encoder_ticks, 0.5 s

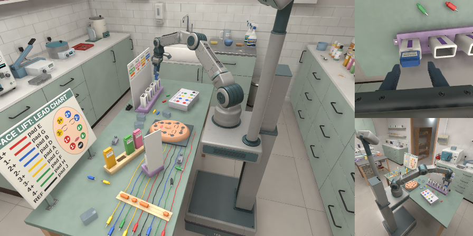R joints 47 53 20 57 -11 64 -31, 626 -405 183, 17 0 -99, 0 100 0, 55. Torso joints 564. Base. Camera 61 1022 831, 22 -78 -58, -96 -27 -1
2579,2649,2272,2701,1925,2773,1690,55,564,0,0,2048

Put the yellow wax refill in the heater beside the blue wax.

2512,2461,2264,2988,1946,2657,1845,55,564,0,0,2048
